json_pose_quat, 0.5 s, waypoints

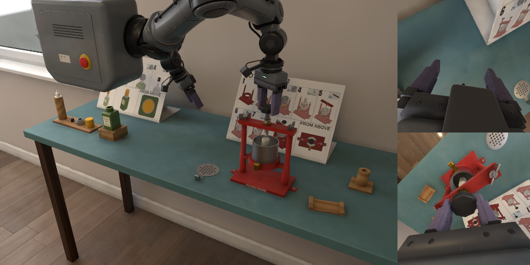R 168 -558 1133, 1 0 -100, 44 90 0, 48. L 373 -160 1009, 29 -36 -89, -65 -76 9, 94. Base. Camera -784 -886 1549, 76 47 -45, 52 -86 -2
{"right": {"position": [0.168, -0.558, 1.133], "rotation": [0.004, 0.228, 0.974, 0.001], "gripper": 0.048}, "left": {"position": [0.373, -0.160, 1.009], "rotation": [0.124, 0.915, -0.327, 0.202], "gripper": 0.094}, "base": [0.000, 0.000, 0.000]}

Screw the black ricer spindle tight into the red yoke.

{"right": {"position": [0.165, -0.559, 1.131], "rotation": [0.000, 0.589, 0.808, 0.000], "gripper": 0.062}, "left": {"position": [0.372, -0.160, 1.009]}}
